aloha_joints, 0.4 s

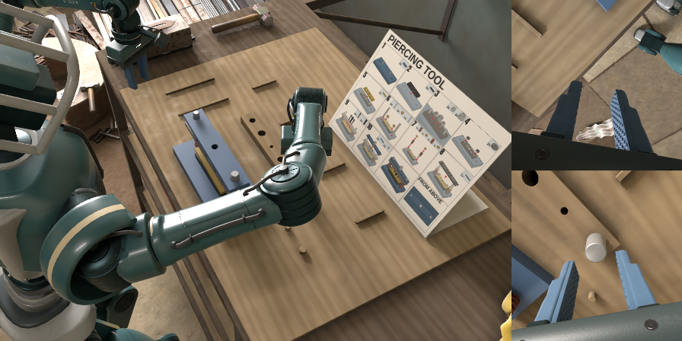R joints 105 31 -116 76 -73 76 -3, 554 -200 109, 0 0 -100, 69 -72 0, 39. L joints 115 51 -98 115 -71 94 -13, 393 201 230, 0 0 -100, -97 -25 0, 31. Torso joints 427. Base. Camera -82 -723 1065, 44 48 -76, 73 -68 -1
[2.012, 0.898, -1.711, 2.004, -1.235, 1.643, -0.223, 0.28, 1.835, 0.540, -2.032, 1.332, -1.270, 1.323, -0.061, 0.35, 0.427, 0.000, 0.000, 0.000]

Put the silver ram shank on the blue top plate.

[2.012, 0.898, -1.710, 2.003, -1.235, 1.643, -0.224, 0.28, 1.801, 0.533, -2.038, 1.324, -1.287, 1.293, -0.058, 0.35, 0.427, 0.000, 0.000, 0.000]
